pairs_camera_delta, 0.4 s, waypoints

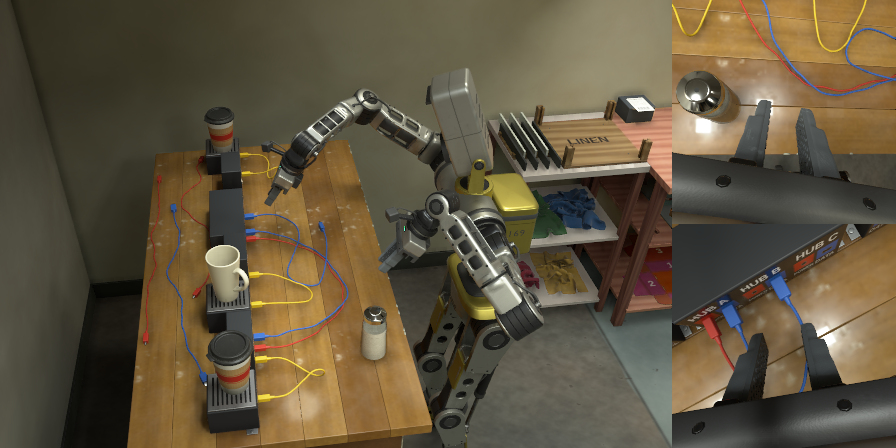R -183 -76 2048, -49 64 60, 15 -61 78, 31. L 113 90 1691, -57 64 52, 3 -61 79, 24. Base. Camera 2411, 0 -79 -61

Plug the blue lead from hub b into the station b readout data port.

R: position x=+104 y=+19 z=-24 rotation rx=+2.4 ry=+19.0 rz=+21.6 | L: position x=+0 y=+0 z=+0 | base forward=+0 left=+0 turn_left=+0.0
